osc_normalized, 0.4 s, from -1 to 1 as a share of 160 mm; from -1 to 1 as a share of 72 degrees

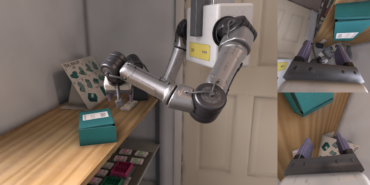R 502 -127 166, 66 -24 -71, 73 0 68, 70. L 508 179 207, -21 -57 -79, 94 -35 0, 70. Base. Camera 688 1155 483, -24 -94 -26, -97 26 -2

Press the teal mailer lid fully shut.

[0.000, 0.000, 0.000, 0.000, 0.000, 0.000, -0.49, 0.008, -0.334, -0.351, 0.001, 0.002, -0.007, -0.49, 0.000, 0.000, 0.000]
